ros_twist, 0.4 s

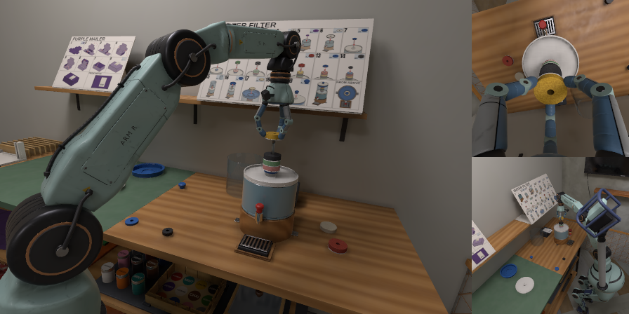R 489 -243 334, -2 0 -100, 67 75 -2, 49, tips 0 -32 146, 28 16 146, -29 17 146. Base. Camera -274 -387 484, 90 32 -29, 34 -94 5

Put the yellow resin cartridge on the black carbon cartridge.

twist: {linear: {x: 0.001, y: -0.002, z: -0.011}, angular: {x: 0.00, y: 0.00, z: 0.00}}
gripper: {position: 0.034}
thumb: {thumb_x: 0.000, thumb_y: 0.000, thumb_z: 0.000}
index: {index_x: 0.000, index_y: 0.000, index_z: 0.000}
middle: {middle_x: 0.000, middle_y: 0.000, middle_z: 0.000}
cmd_vel: {linear: {x: 0.000, y: 0.000}, angular: {z: 0.000}}
